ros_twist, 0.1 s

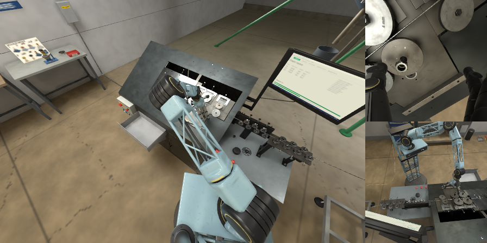R 828 173 1096, 28 -29 -92, -90 -40 -15, 152, tips 0 -93 176, 30 124 158, 0 90 178, -30 124 157. Base. Camera 13 217 1940, 60 10 -80, 16 -99 0

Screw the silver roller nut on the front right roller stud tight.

twist: {linear: {x: -0.030, y: -0.040, z: -0.007}, angular: {x: 0.00, y: 0.00, z: 0.00}}
gripper: {position: 0.152}
thumb: {thumb_x: 0.000, thumb_y: 0.000, thumb_z: 0.000}
index: {index_x: 0.000, index_y: 0.000, index_z: 0.000}
middle: {middle_x: 0.000, middle_y: 0.000, middle_z: 0.000}
ring: {ring_x: 0.000, ring_y: 0.000, ring_z: 0.000}
cmd_vel: {linear: {x: 0.000, y: 0.000}, angular: {z: 0.00}}
